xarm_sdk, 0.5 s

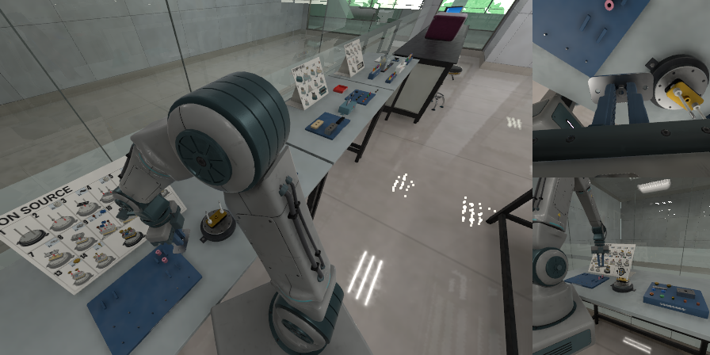R 362 260 147, -2 -10 -99, 96 -29 1, 13. Base. Camera -1 120 698, 65 -26 -71, -37 -93 0
arm.set_servo_cartesian([361.5, 260.4, 147.0, 179.3, 5.8, 72.9])
arm.set_gripper_position(102)
base.move(0.0, 0.0, 0.0)

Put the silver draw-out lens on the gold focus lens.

arm.set_servo_cartesian([402.4, 210.6, 168.7, 179.2, 2.8, 50.9])
arm.set_gripper_position(57)
base.move(0.1, 0.0, 0.0)
